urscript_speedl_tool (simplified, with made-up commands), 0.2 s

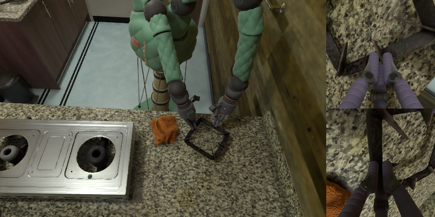R 176 850 466, 40 87 -29, 90 -43 -3, 8. L 297 850 483, -24 91 -35, -82 1 58, 8. Camera 1817, 2 83 56, 100 -3 0

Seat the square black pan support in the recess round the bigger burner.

right: speedl(in_tool([-0.024, 0.009, -0.063, 0.03, 0.00, 0.05]), a=5)
right: rq_move(255)
left: speedl(in_tool([0.041, 0.013, -0.047, -0.01, 0.02, 0.05]), a=5)
left: rq_move(254)
